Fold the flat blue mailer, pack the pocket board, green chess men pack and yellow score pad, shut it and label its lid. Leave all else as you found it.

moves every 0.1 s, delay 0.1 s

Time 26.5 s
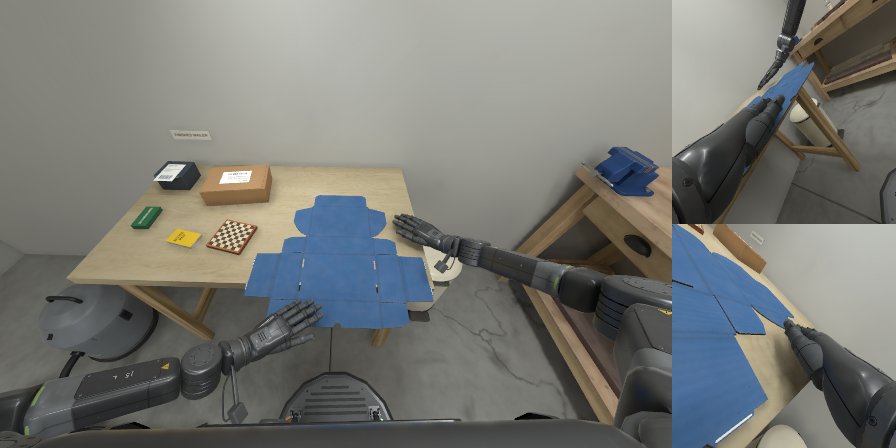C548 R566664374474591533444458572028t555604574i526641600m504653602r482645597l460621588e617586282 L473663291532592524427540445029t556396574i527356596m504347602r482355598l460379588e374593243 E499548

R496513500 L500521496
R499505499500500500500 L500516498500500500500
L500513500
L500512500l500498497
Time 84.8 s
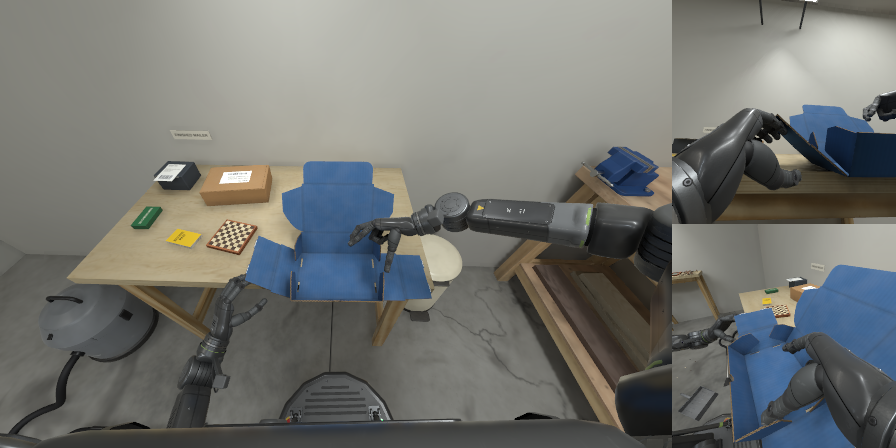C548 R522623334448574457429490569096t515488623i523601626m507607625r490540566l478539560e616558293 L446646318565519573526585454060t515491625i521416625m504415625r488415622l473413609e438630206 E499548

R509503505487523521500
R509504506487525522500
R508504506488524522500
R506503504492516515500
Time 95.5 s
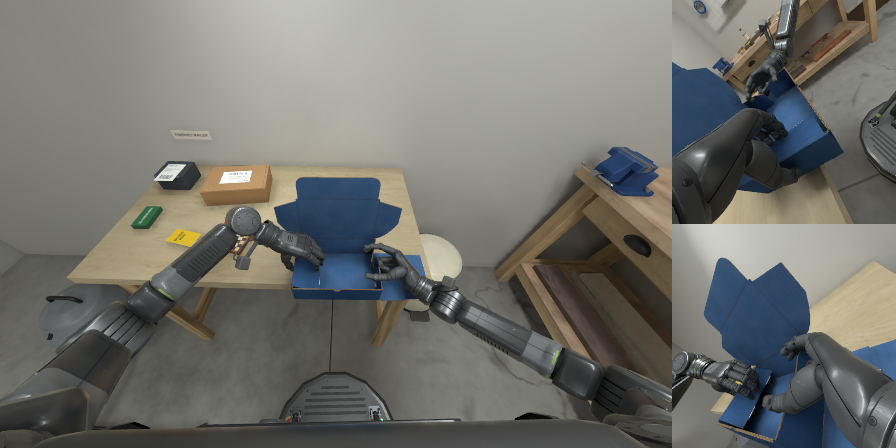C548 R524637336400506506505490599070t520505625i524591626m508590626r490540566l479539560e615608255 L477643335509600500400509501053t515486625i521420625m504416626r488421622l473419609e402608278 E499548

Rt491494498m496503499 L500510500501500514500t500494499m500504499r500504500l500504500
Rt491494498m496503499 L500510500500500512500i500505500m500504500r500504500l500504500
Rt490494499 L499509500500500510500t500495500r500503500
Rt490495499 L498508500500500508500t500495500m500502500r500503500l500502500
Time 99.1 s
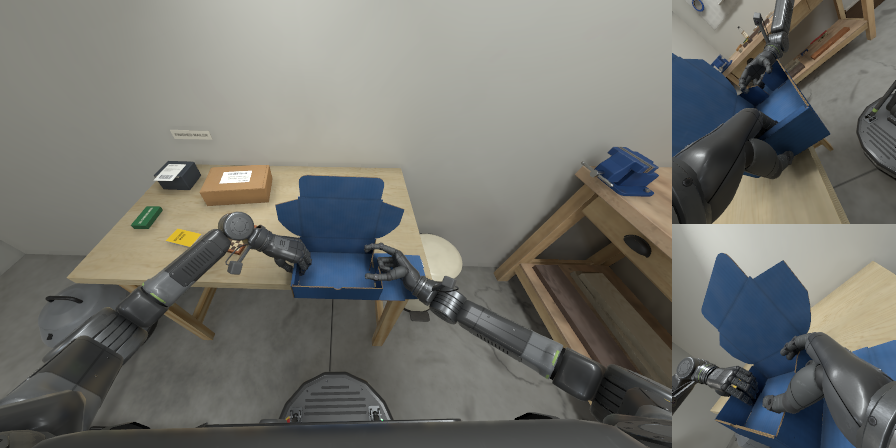C548 R524637336400506506505490599071t519505625i524591626m509590625r490541565l479539559e615608254 L471648335511599500401511501004t515461622i520443624m504442624r488441621l472440609e400608275 E499548

hold
R500504499m498501500 Lt503478491i501515495m501505498l502502500
R502500499t496495500i500503500m498503500r500500501 Lt502483494i502511496m500504499r501503499
R507493496500501500500t496491500i500506500m498507500l500500501 Lt502487496i501509497m500503499
R517482487501503499500t496490499i500507500m498508500 Lt501490497i500508497m500502499r500502499l500502499
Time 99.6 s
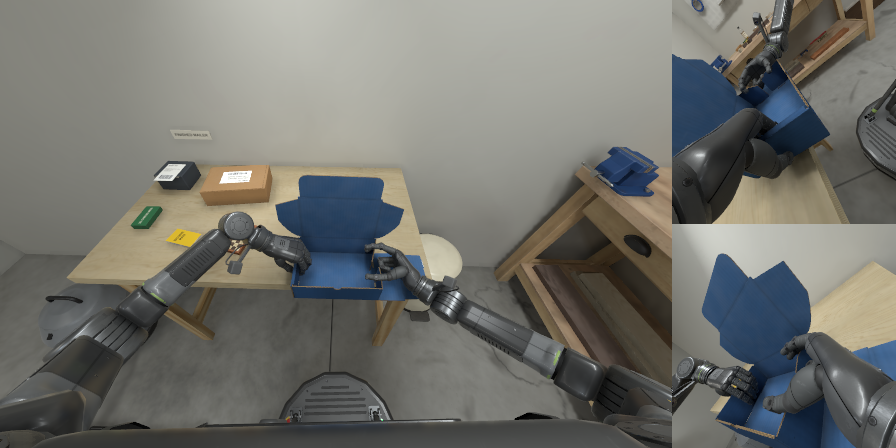C548 R524636335400506506505490599075t518503625i524593626m508592625r490541565l479539559e615608254 L471648335511599500401511501004t515462623i521443625m504442624r488442621l472440610e400608275 E499548

R524474478502506497500t498493499m499506500 L501500499500500502500t501492497m500501499
R524476473505512492500 L502500498500500510500t500493498
R520484472508518488500t500499500e495508432 L503501498500500517500t500494498i500508497r500501500l500499500
R518490472510522486500e473521417 L503502499501500519500i500507497l501500500
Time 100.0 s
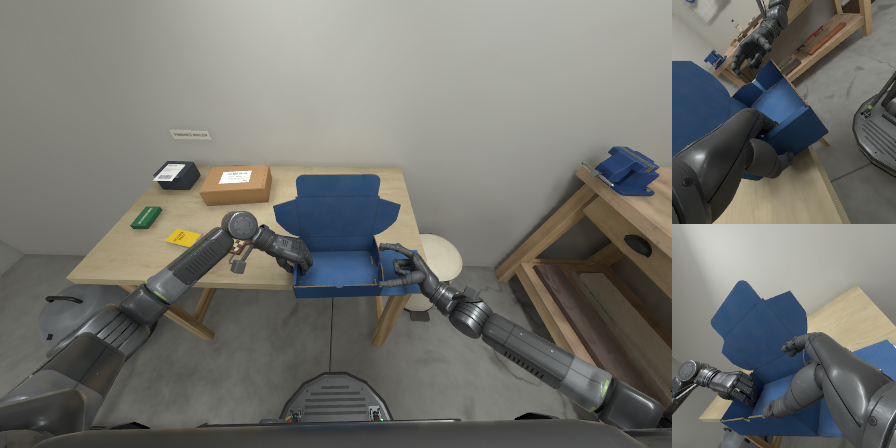C548 R533629328402513518516485598090t515494624i524599626m507599625r490541566l479539559e621604241 L471648335503600499400503501005t515462623i521442625m504442624r487443620l472442609e400607276 E499548

R519492472511524484500 L503505499501500517500i500508497m500501500r500499501
R521492472511527483500 L502505500501500514500i500507498
R523492470512530481500 L501504500500500508500l500499500
R521493474511527483500 L499501500i500506498r500501500
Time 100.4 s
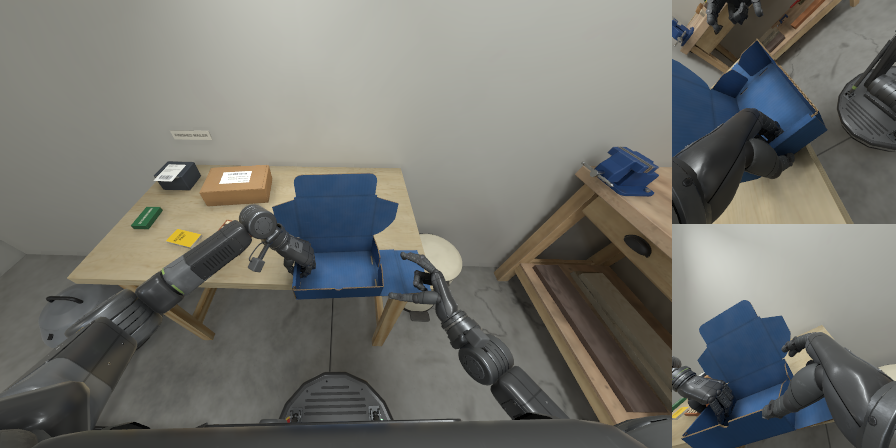C548 R542626319419528551541465584090t515494625i524599626m507599625r490541566l479539559e605613208 L472650335482598500402482501006t516464624i521443625m504442624r487442621l473442609e404605283 E499548

R512497484507517489500
R503499496
R500500502 Li499505498
hold
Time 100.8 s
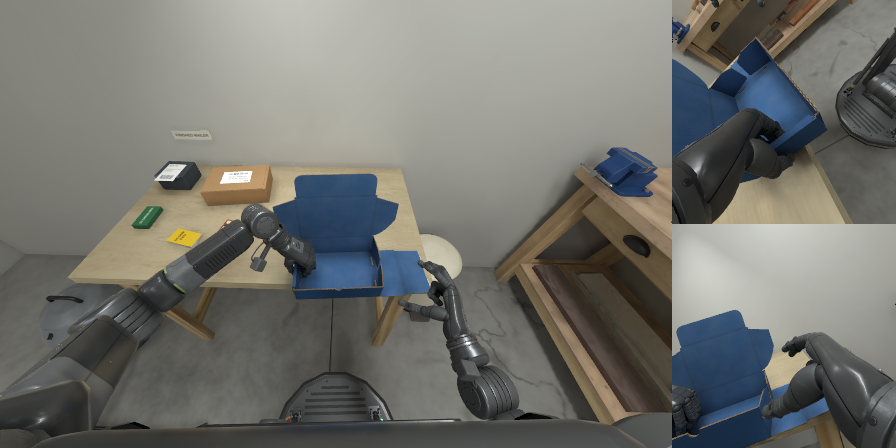C548 R547625314435533569551452571090t515494625i524599626m507599625r490541566l479539559e584614189 L472650335481598500402481501006t516464624i521443625m504442624r487443621l473441609e405605284 E499548

hold
hold
L499498501500500497500t500495499i500503499
L499495501500500495500t500499500i500501500
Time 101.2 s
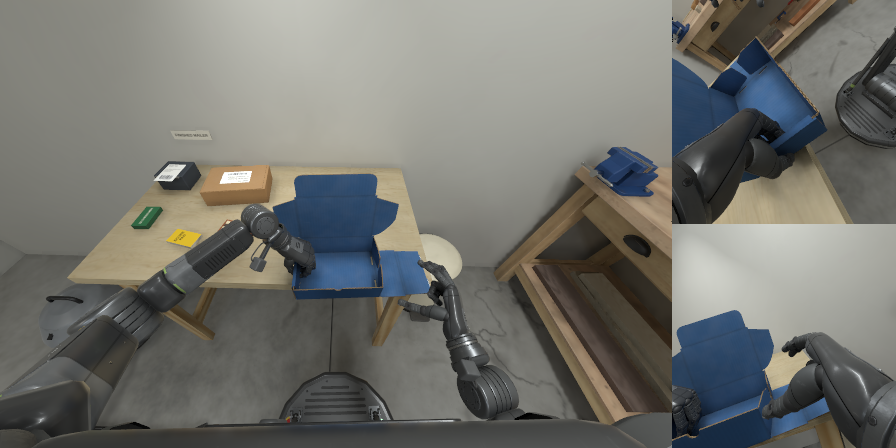C548 R547625314435532568551452571090t515494625i524599626m507599625r490541566l479539559e584614189 L472650335481598500402481501006t516464624i521443625m504442624r487443621l473441609e404605284 E499548

L499494501500500494500t500501500i500499500m500499500r500499500l500499500
L499494500500500494500t500502500i500499500m500498500r500498500l500498500
Lt500502500i500498500m500497500r500497500l500497500
Lt500502500i500498500m500497500r500497500l500497500
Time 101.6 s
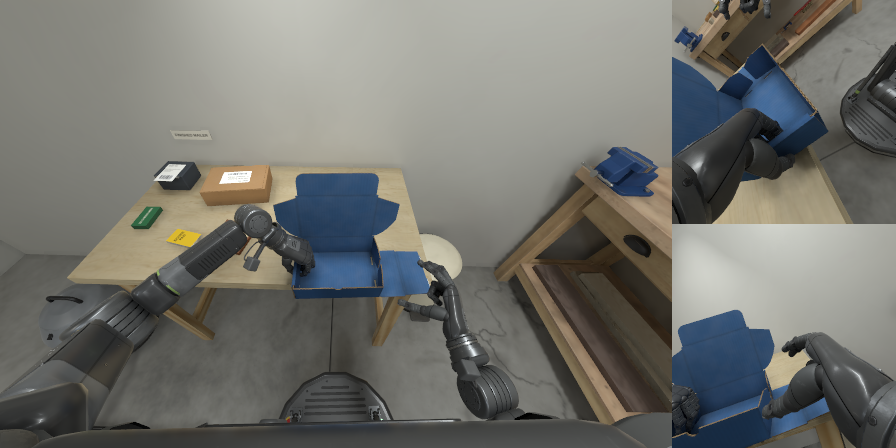C548 R547625314435532568551453572090t515494625i524599626m507599625r490541566l479539559e584614189 L471648335489599500401489501010t515466624i521441625m504441624r487442621l473440609e403605282 E499548

Lt500507500i500493500m500493501r500490500l500491500
Lt500507500i500493500m500493501
Li500494500l500494500
Lt500503500
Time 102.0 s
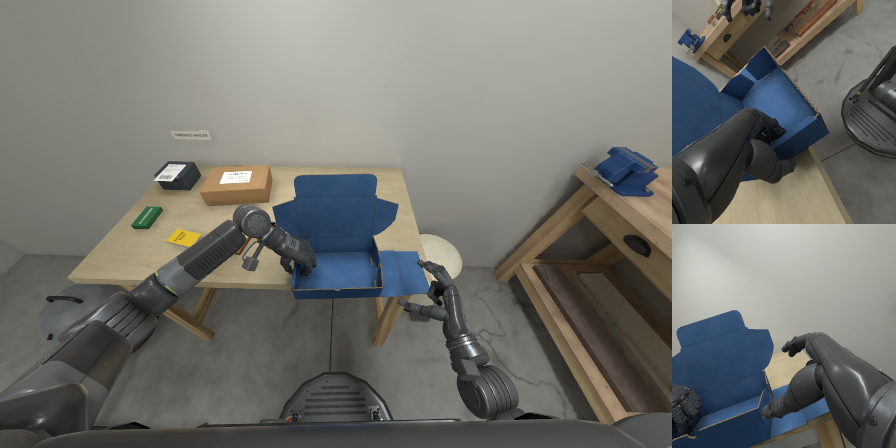C548 R547625314434532568551453572090t515494625i524599626m507599625r490541566l479539559e584614189 L471648335489599500401489501024t515473624i521434625m504434625r487432621l473431609e402605281 E499548

R498499501500499497500t500502500i500499500m500498500 L500500501500500499500t500496500i500502500m500502500r500502500l500503500
R489497504500494486500t500504500i500496500m500495500 L499501501500500494500t500495500m500504500r500504500l500505500
R479494507501489474500 L498502501500500490500i500503500m500504500r500504500
R472493508502486467500t500503500i500497500m500495500 L497502501500500491500t500496500i500503500m500504500r500504500l500505500
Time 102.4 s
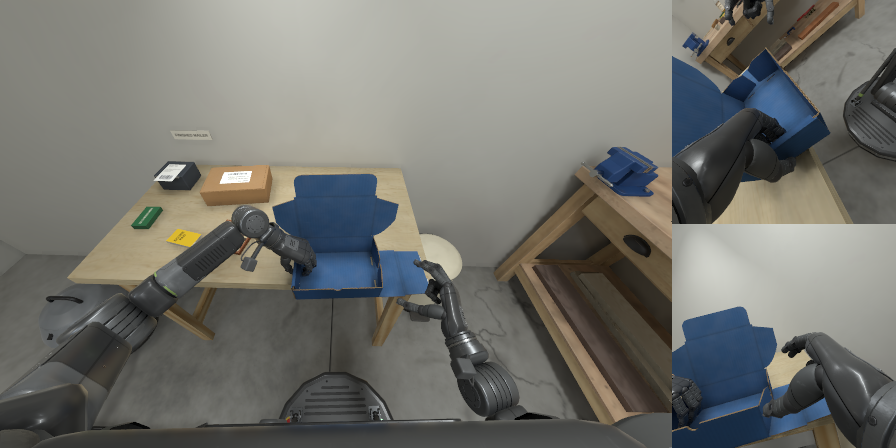C548 R544625315435539565542447574084t515497625i524596626m507596625r490541566l479539559e585615190 L472648335494600500400494501020t515470624i521435625m504435625r487434621l472434609e402605281 E499548

R471493508502486466500t500504500i500497500m500496500 Lt500497500i500503500m500504500r500504500l500504500
R471494508501486467500i500497500 Lt500497500i500503500m500504500r500504500l500504500
R471495508501487468500t500503500i500497500 Lt500497500i500503500m500504500r500504500l500504500
R471496506501488471500t500503500i500499500m500498500 Lt499497500i500503500m500505500r500504500l500504500
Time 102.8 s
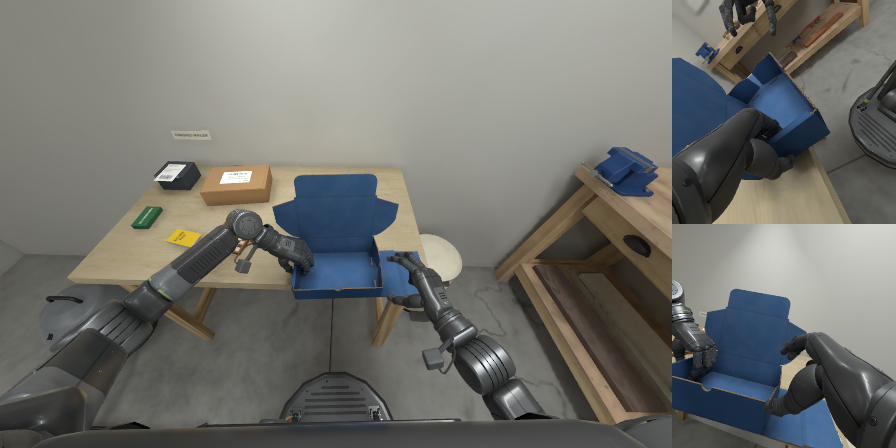C548 R533623317448565555500435576075t515502625i524592626m507591625r490541566l479539559e594617202 L471649335500600500400500501012t516466624i521439625m504440625r487439621l472439609e401606278 E499548

R470497504502489475500t500500499m500499500 Lt499496500i500504500m500505500r500504500l500504500
R465499502502489478500t500502500m500498500 L500499502t500501500i500504500m501500500r500504500l500504500
R459501500501489480500t500508500i500496500m500496499r500500498l500500498 L500500504499501500500i500504501m500499500r500504500l500505500
R455504498500490487500t499500500i500499500m500501500r500500501l500499500 L500500507499502500500t500498499i500499500m500501499r500505500l500503500
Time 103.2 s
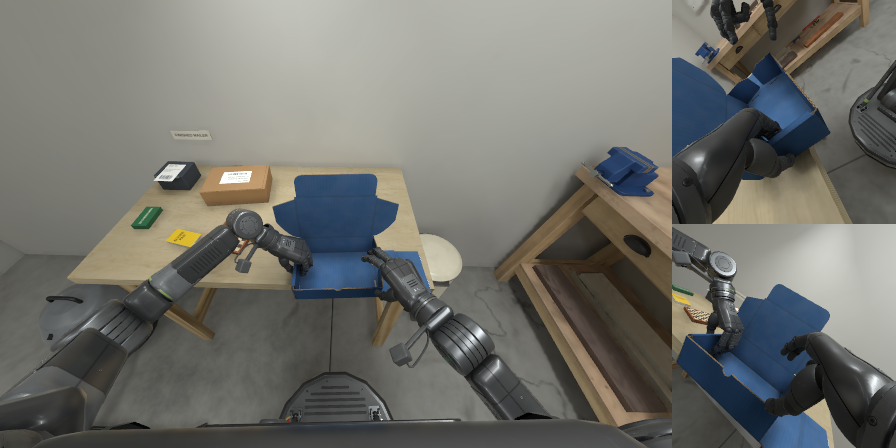C548 R521624318465579551467439572072t515504624i524591626m507590625r490541566l479539559e597622219 L471648335500600500400500501009t515466625i521443625m504443626r487444621l472444609e401606278 E499548

R453506495500492493500t500497500l500500501 L500500509t500491498i500501499m500503499r500503500
R452509493500494498500 L500500508500501500500t501486496i500504497m500505498
R452509492500495499500t500498500 L500500507500501500500t501484495i500506498r501503499
R453509492500495500500 Lm500504499l501501500
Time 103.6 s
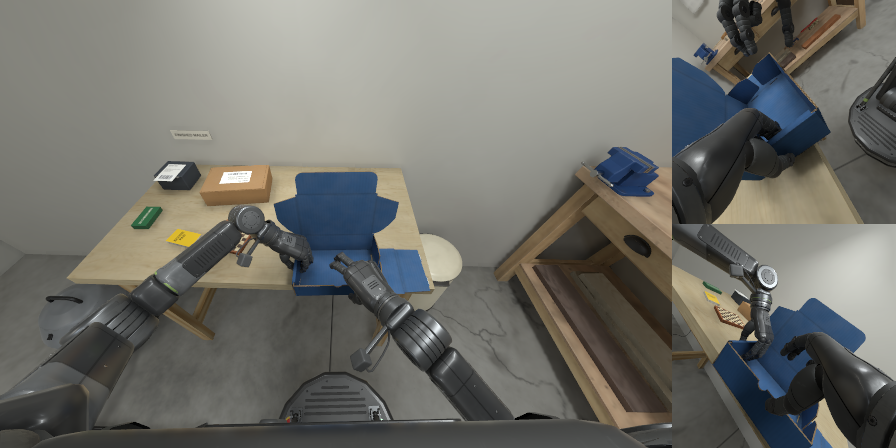C548 R503626316468582548454442567073t515503625i524590626m507591625r490541566l479539560e586630228 L471649338500600500400500503005t516464624i521443625m504444625r487446622l472446609e403606281 E499548

R455508492500495500500
R471505495 Li499506498
hold
hold
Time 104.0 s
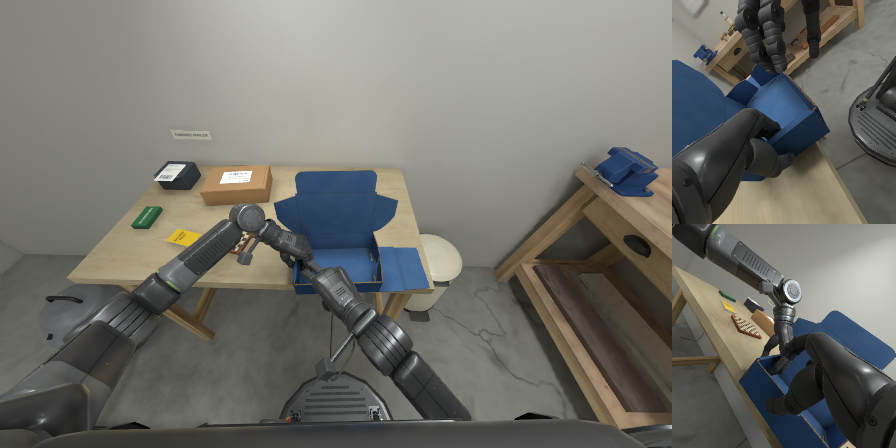C548 R488629313466582546450443565073t515503625i524590626m507591625r490541566l479539560e573633228 L472649339500600500400500504005t516464624i521443625m504445625r488446622l473447609e404606281 E499548

R502499500
R501499500
hold
hold
R502500500 L502500500
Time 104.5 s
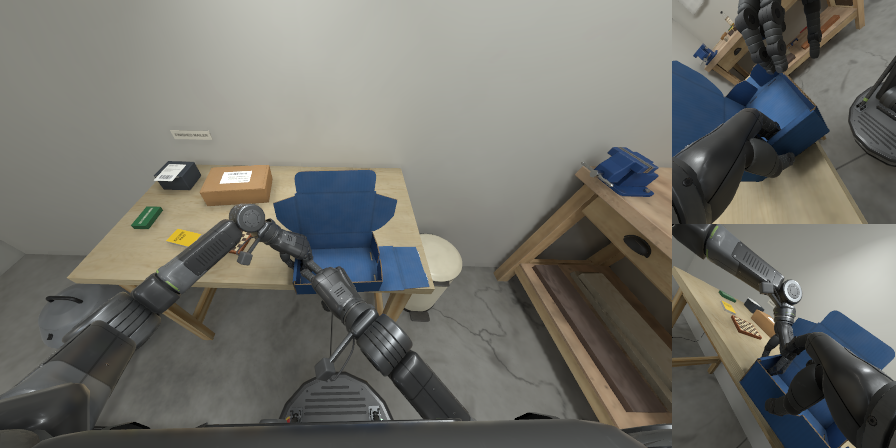C548 R488629313466582546450443565073t515503625i524590626m507591625r490541566l479539560e572634228 L472649339500600500400500504005t516464624i521443625m504445625r488446622l473447609e404606281 E499548

hold
hold
hold
R485509509500499500500
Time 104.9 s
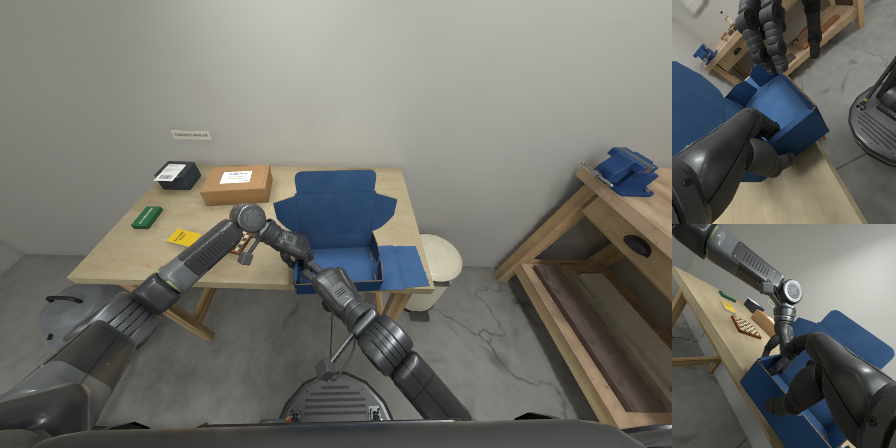C548 R489629313466582546450443565073t515503625i524590626m507591625r490541566l479539560e573633228 L472649339500600500400500504005t516464624i521444625m504445625r488446622l473447609e404606282 E499548

R472520517500498500500
R469526518 L500500500
R479526512
R491521505499499500500
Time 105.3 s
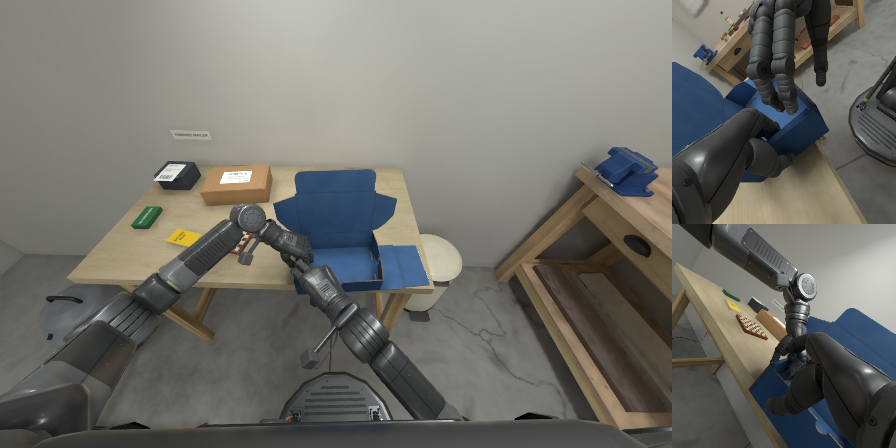C548 R479637318465582545449443564073t515503625i524590626m507591625r490541566l479539560e566635232 L472649339500600500400500504005t516464624i521443625m504445625r488447622l473447609e404606281 E499548

R499517500498499499500
R503514498497500498500
R504516497496500497500 Lt500487496m501504498
R503516498495500496500m499493501
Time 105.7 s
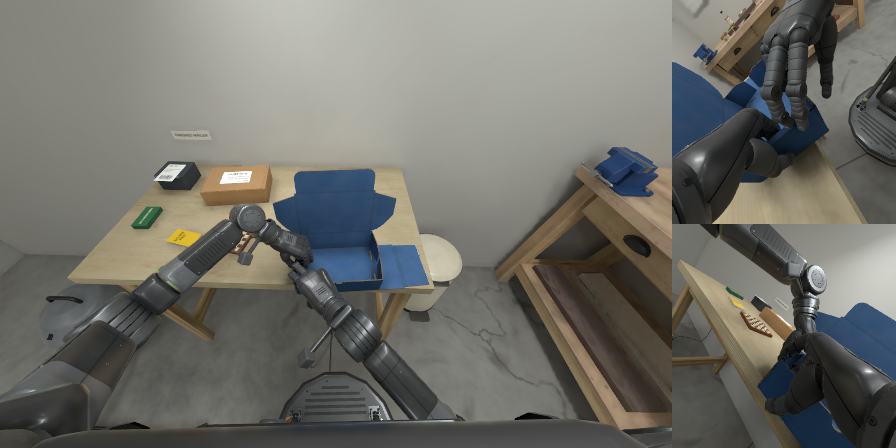C548 R478642319465582545448443564076t515503625i524590626m507598624r490541566l479539560e565635233 L472649339500600500400500504005t516464624i520443625m504445625r488446622l473447609e404606282 E499548

R502516499m499489502
Rm499486502
Rm500484502
Rm500482502
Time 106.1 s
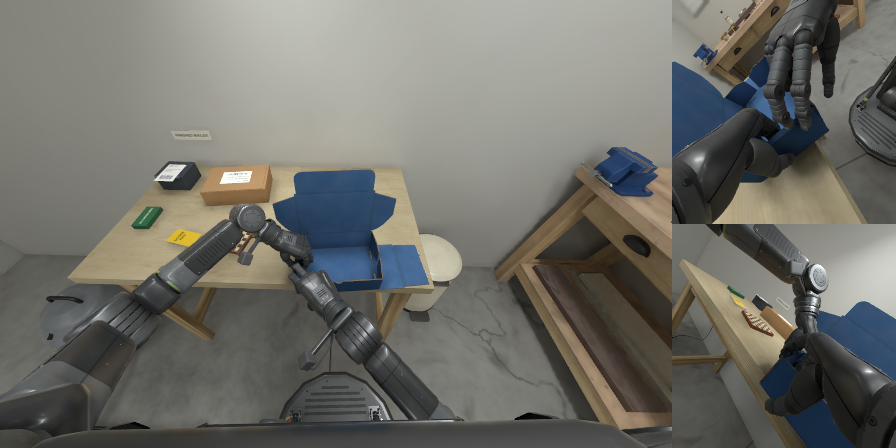C548 R478643318465582545448443564079t515503625i524592626m506602624r490541566l479539560e565635232 L472649339500600500400500504005t516464624i520443625m505445625r488446622l473447609e404606282 E499548

Ri500498500m500480502
Rm500478502
Ri500498499m500476501
Rm500473501 Lt500488496i500504498r500502499
Rm500471501 L501501500t499491497i500503499m500503498l500499500
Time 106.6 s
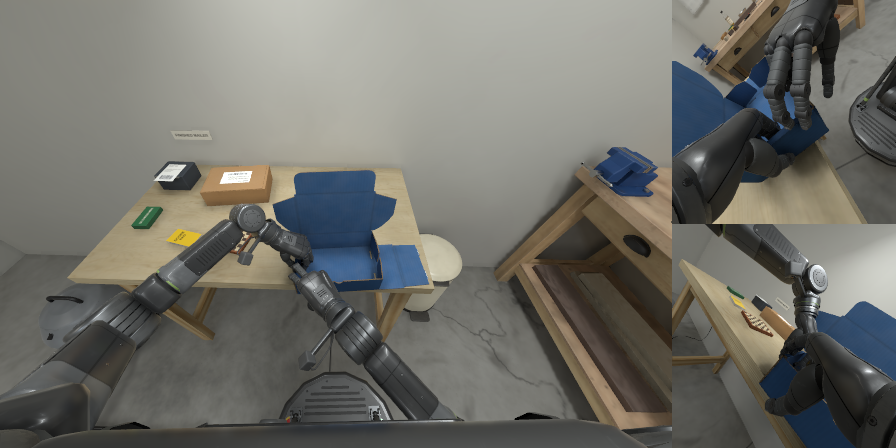C548 R478643318465582545448443564079t515503625i524591625m506602624r490541566l479539560e565635232 L472649339500600500400500504005t516464624i520443625m505445625r488446622l473447609e404606282 E499548

Ri499499500m500470500 Lt499493498i500502500
R502515500m500468499 L501502500t499494499i500501500m500502499r500501499
Rm499467498 Lt499495498r500501500
Rm499466498 Lt499496498
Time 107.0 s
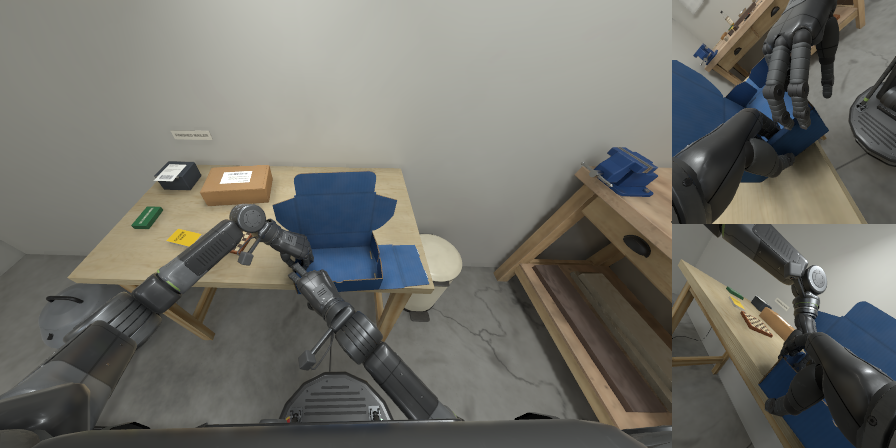C548 R478642319465582545448443564077t515503625i524590625m506600625r490541566l479539560e565635232 L472649339500600500400500504006t515464625i521443625m504445625r487446622l473446609e404606282 E499548

Ri499500501m499465497 Lr500501500
Ri500501501 L500502500t500496499
Rm500465496
Lt500497500
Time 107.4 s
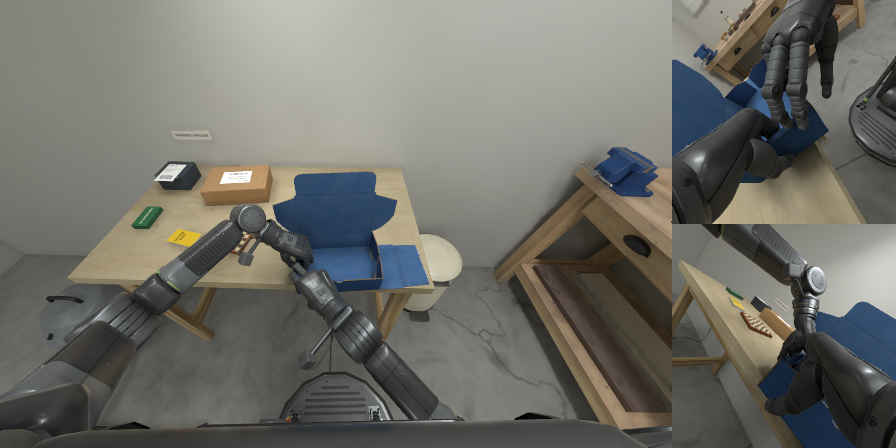C548 R478642319465582546448442563077t515503625i523591626m506598625r490541566l479539560e565635232 L472649339500600500400500504006t515465624i521443625m504444625r487446622l473446609e404606282 E499548

R502515500t500497500i500503500m500468497 Lt501494499i500502499r500502499
R501509501495500498500 Lt501489497i500505498m500503499
R500502502497500499500t500497500m499468496 Lt501488496
R500497502498500500500 Lm500504498
R501491501499500500500 Lr501502499
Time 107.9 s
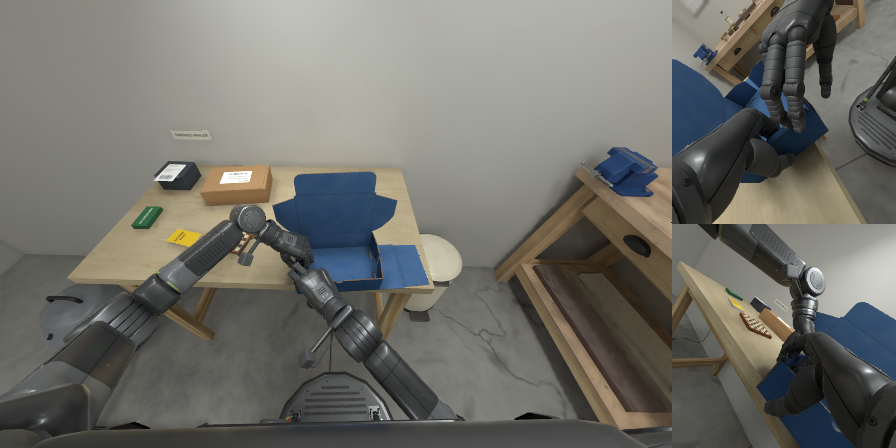C548 R478641319464581546449442563078t515500625i523593626m507593626r490541566l479539560e565635233 L472649339500600500400500504005t515464624i521443625m504445625r487446622l473446609e404606282 E499548

R502485500m500480496 Li500505498
R509479499m500490498
R526475499m500515503 L501501500500501500500
R545477500499501500500m500524504 L501501499500502500500
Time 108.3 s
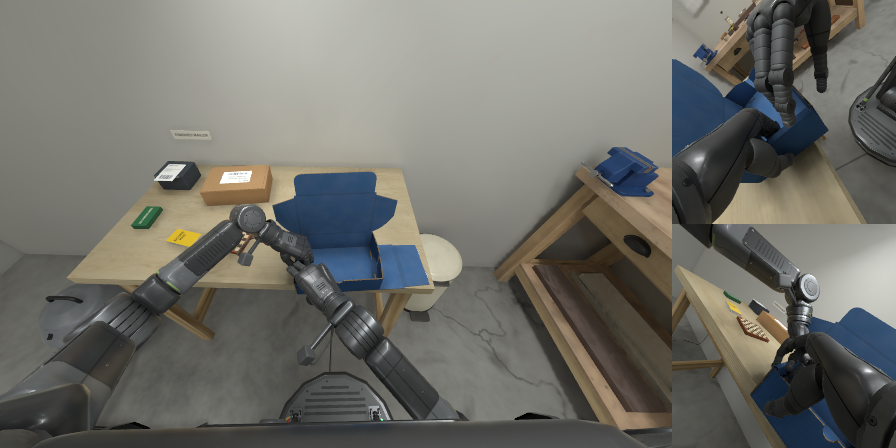C548 R478635319464581546449442563067t515499625i523594626m506568622r490541566l479539560e565635234 L472649339500600500400500504005t515464624i521443625m504445625r488446622l473446609e404606281 E499548

R556481503499502500500m500521502 L501500499500504500500
R560483506500504500500m500512500 L501500498500505500500
R562486508500506500500 L500499498500506500500
R562488508500507502500 L500499497500506500500
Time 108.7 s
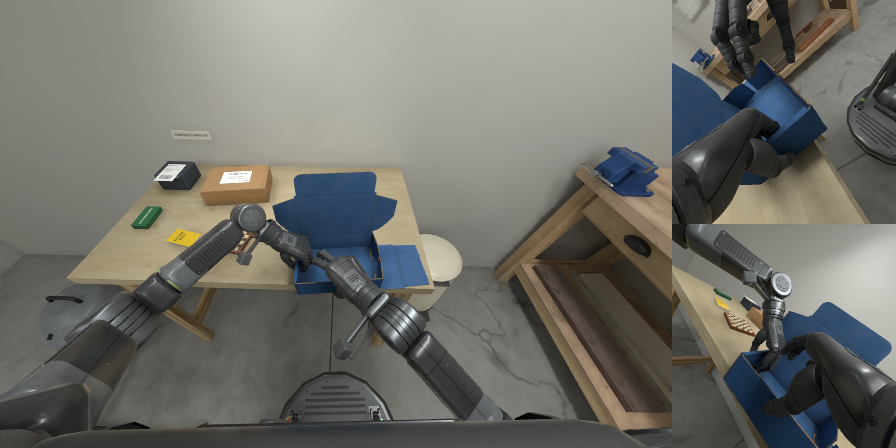C548 R498628320465582546450443565079t515499625i523594626m506592625r490541566l479539560e582631235 L472649339500600500400500509005t516464624i521443625m504445624r488447621l473446609e404606282 E499548

R563491507499508508500 L500499497500506500500
R559494504499509514500 L500498498500506500500
R551497501498510519500 L500498498500505500500
R541500499498510522500
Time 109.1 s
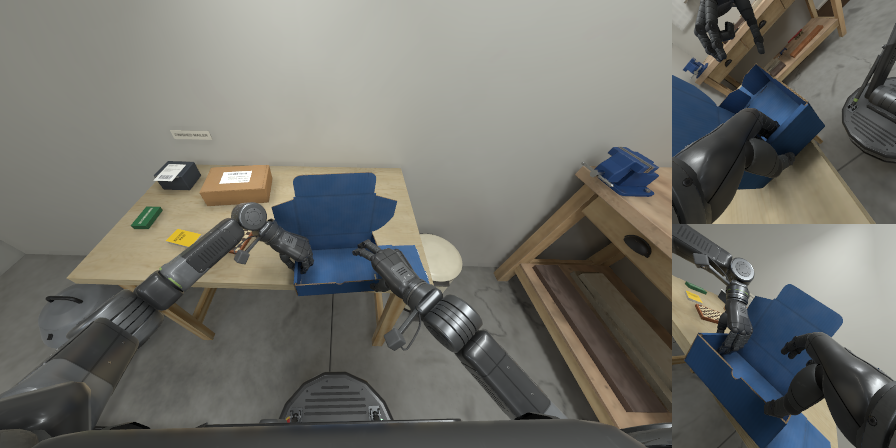C548 R522624323462579549463439570080t515499625i523594626m506594625r490541566l479539560e600622228 L472649337500600500401500516005t516464624i521442625m504445624r488448621l473446609e405605283 E499548

R536504498498510527500 L500499499500501500500
R535506497497511530500
R536508496497512533500
R536507496497513535500
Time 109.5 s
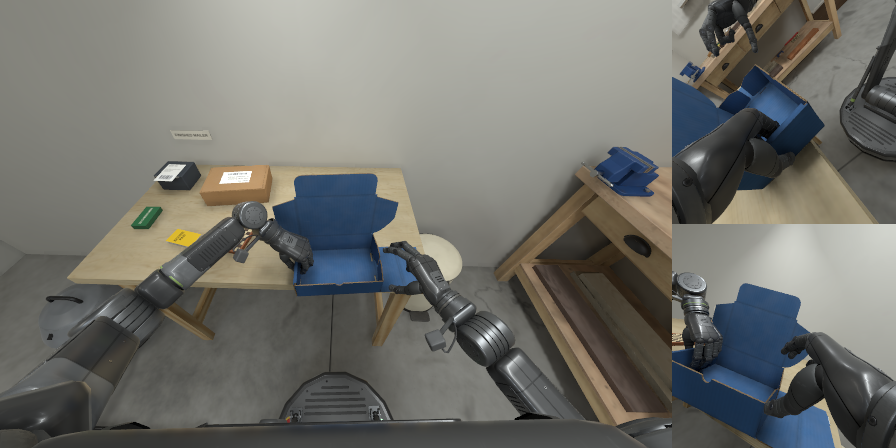C548 R537624323444564552496435576080t515499625i523594626m506594625r490541566l479539560e604616213 L472649337500600500402500519005t517463624i521442625m504445624r488448621l473446609e405605283 E499548

R535508496497513535500
R529507496498511530500
R517504498499506518500
hold
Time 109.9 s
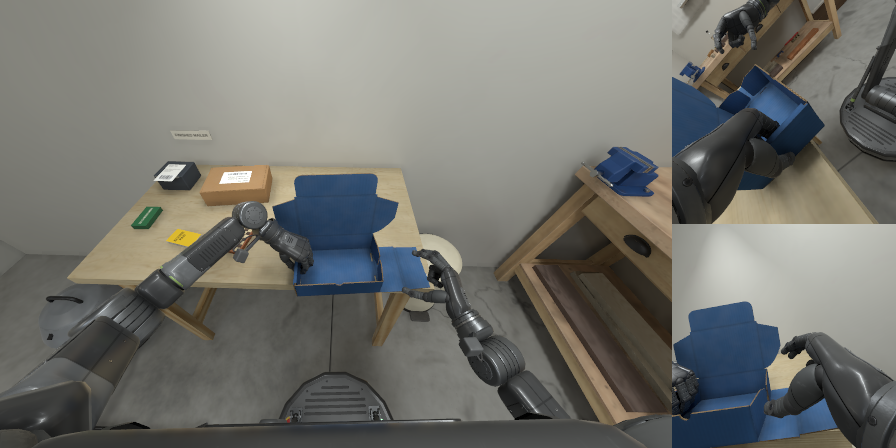C548 R550626322430537561536446576080t515499625i523594626m506594625r490541566l479539560e601613203 L472649337500600500402500519005t517463624i521442625m504445624r488448621l473446609e405605283 E499548

hold
hold
R499500500 L499500500
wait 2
L498499500t498490497i500507498m500502499
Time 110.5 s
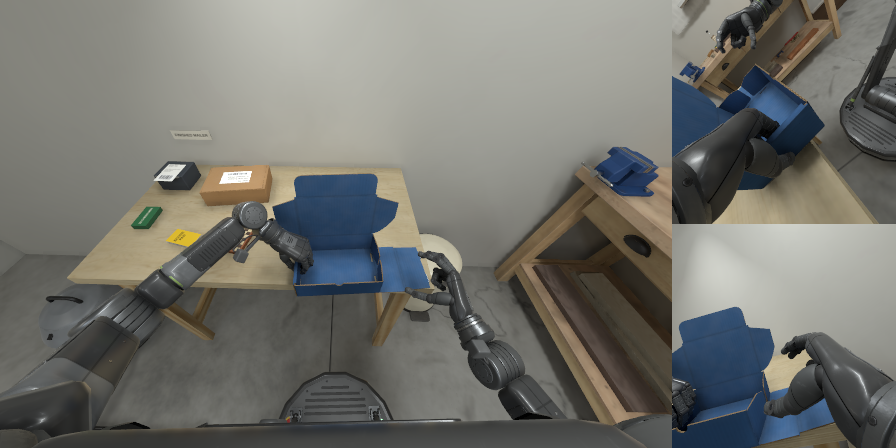C548 R551626322429533562541448575080t515499625i523594626m506594625r490541566l479539560e601613202 L471649337500600500402500519005t517463624i521442625m504445624r488448621l473446609e405605283 E499548

hold
hold
L500500500
hold
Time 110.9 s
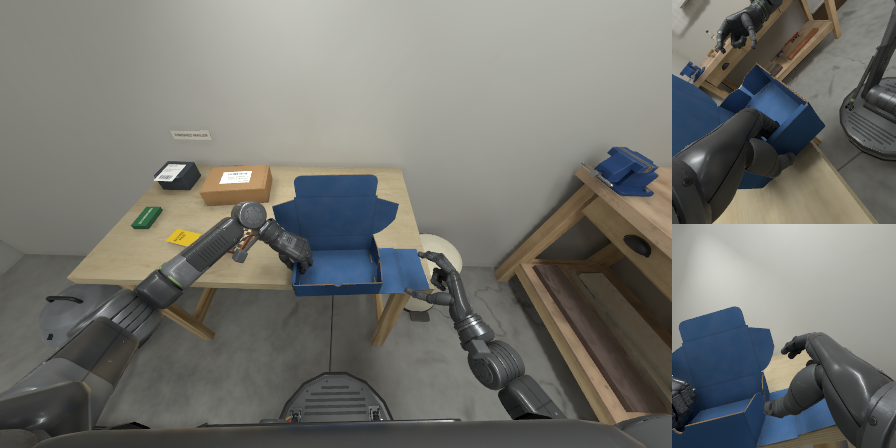C548 R551626322429533562541448575080t515499625i523594626m506594625r490541566l479539560e601613202 L471649337500600500402500519005t516464624i521442625m504445624r488448621l473446609e404605283 E499548

hold
L500499499500501500500
L500499497500502500500
L500499495500504500500
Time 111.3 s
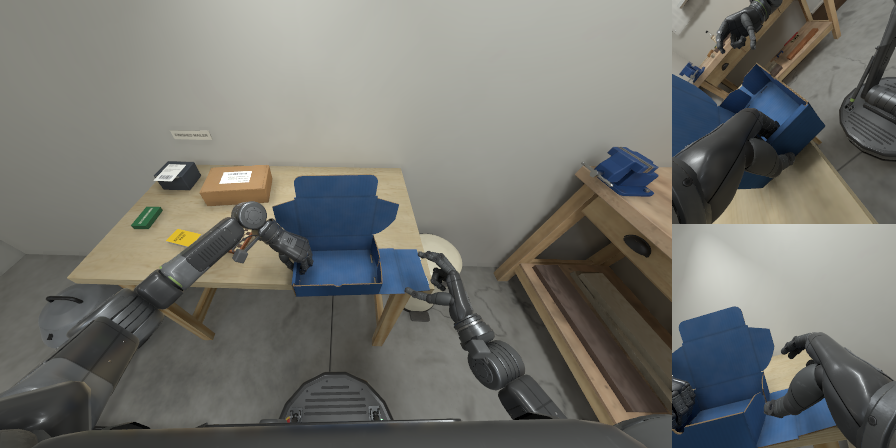C548 R551626322429533562541448575080t515499625i523594626m506594625r490541566l479539560e601613202 L471649337500600500402500519005t516464624i522442625m504445624r488448621l473446609e404605283 E499548

L499500493500505500500
L499500494500504500500
L499500495500503500500
L500499498
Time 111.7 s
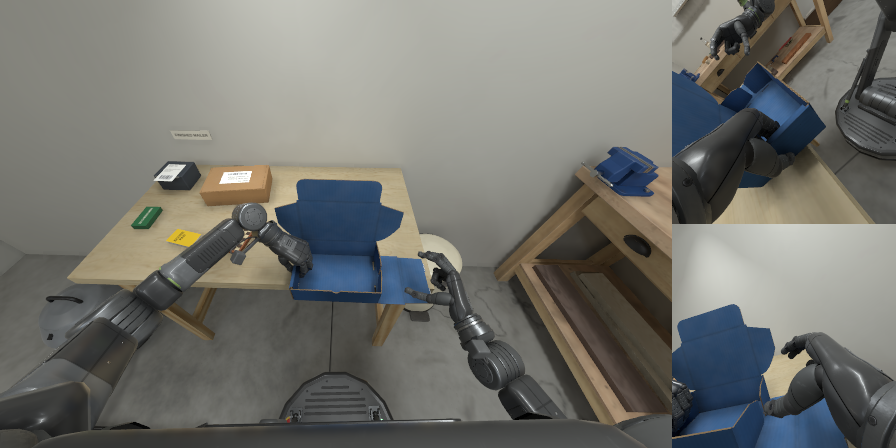C548 R551626322429533562541448575080t515499625i523594626m506594625r490541566l479539560e601613202 L471649335500600500403500525005t516464624i522442625m504445624r488448621l473446609e404605283 E499548

hold
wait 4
L500499501
hold
hold
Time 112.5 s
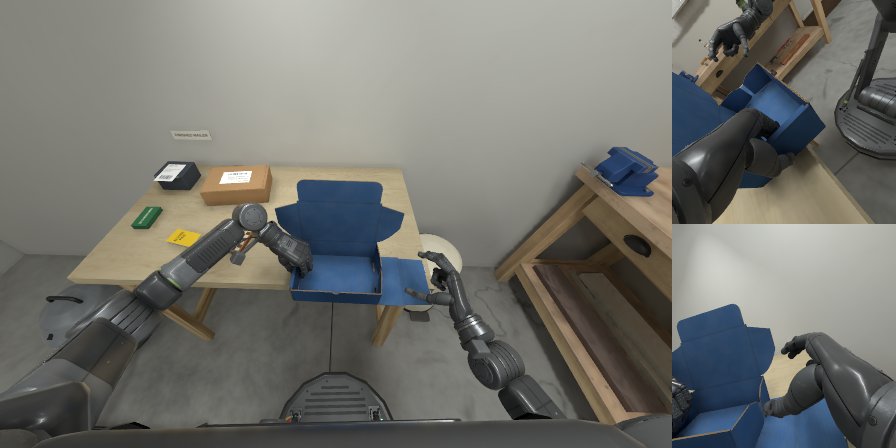C548 R551626322429533562541448575080t515499625i523594626m506594625r490541566l479539560e601613203 L471649335500600500403500526005t516464624i522442625m504445624r488448621l473446609e404605283 E499548

L500499500
hold
Ri500501500
Rt500498500i500503500m500501500r500499502
Rt500494500i499507500m499505501r499500520l501497510
Rt500491499i498507500m498509500r497520546l500505533
Rt500492499i498507499m498510500r497551551l496535546
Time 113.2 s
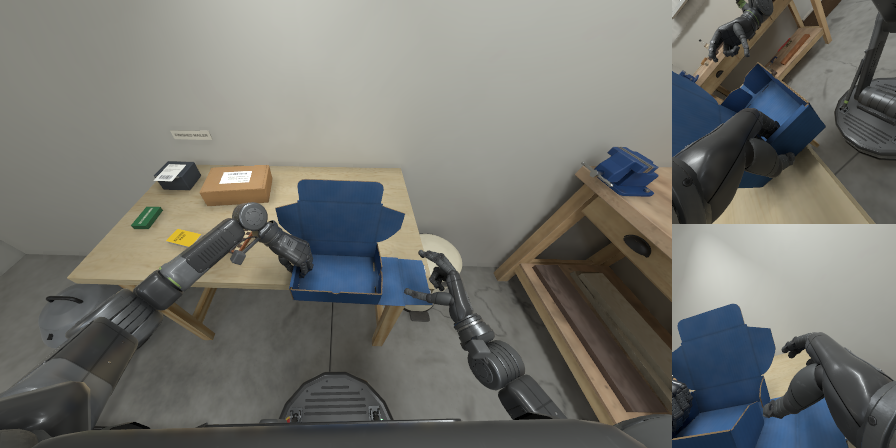C548 R551626322429533562541448575090t515494625i523600626m506598626r490539580l479536567e601613202 L471649335500600500403500526005t516464624i522442625m504445624r488448621l473446609e404605283 E499548

Ri499505498r498564531l491563531
Rt500497499i499503499r500539509l492554509
Rr501518498l498528495
Rr500508498l501511495
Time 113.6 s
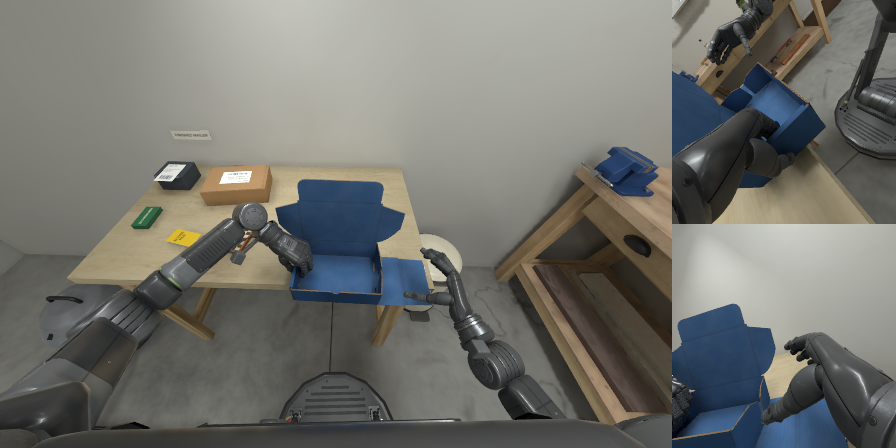C548 R551626322429533562541448575096t515488623i521606624m504606626r487600623l471597606e601613202 L471649335500600500403500526005t516464624i522442625m504445624r488448621l473446609e404605283 E499548

hold
R500500499t500507502i500498501m500499500r500500499l500498501 Lt498491497i499506498m500502500
R504513488506501496500t500513501i500493501m500493499r500492500l500493504 Lt499496499i500503499m500501500
R508529473513502492500t500516501i500489501m500489500r500488500 L499498500t500501500i500499500m500500499
